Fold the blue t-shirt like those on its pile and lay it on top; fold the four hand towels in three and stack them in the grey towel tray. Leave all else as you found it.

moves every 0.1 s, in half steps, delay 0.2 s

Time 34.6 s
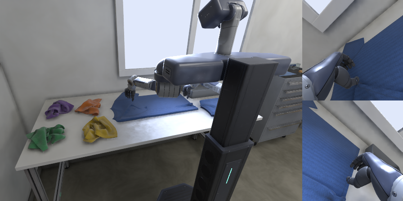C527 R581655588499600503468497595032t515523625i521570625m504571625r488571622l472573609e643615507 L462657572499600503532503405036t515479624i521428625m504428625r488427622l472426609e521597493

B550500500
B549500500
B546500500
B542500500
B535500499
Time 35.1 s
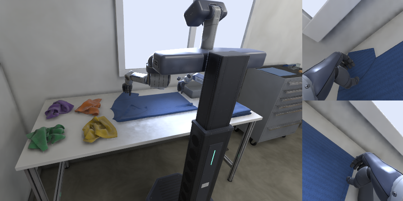C527 R572655614499600503468497595032t515523625i521570625m504571625r488571622l472573609e635615533 L453657598499600503532503405036t515479624i521428625m504427625r488427622l472426609e513597519

B528500499
B520500500
B511500501
hold
hold
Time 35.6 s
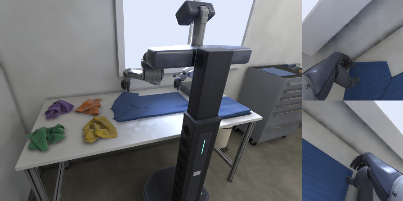C527 R567655629499600502468497595032t515523625i521570625m504571625r488571622l472573609e631615546 L448657613499600503532503405036t515479624i521428625m504427625r488427622l472426609e509597532

hold
hold
hold
hold
hold
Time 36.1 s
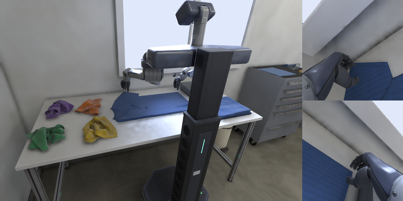C527 R567655629499600503468497595032t515523625i521570625m504571625r488571622l472573609e630615546 L448657613499600503532503405036t515479624i521428625m504427625r488427622l472426609e509597532

hold
hold
hold
R498506498 L498504500
R498514500 L496512502
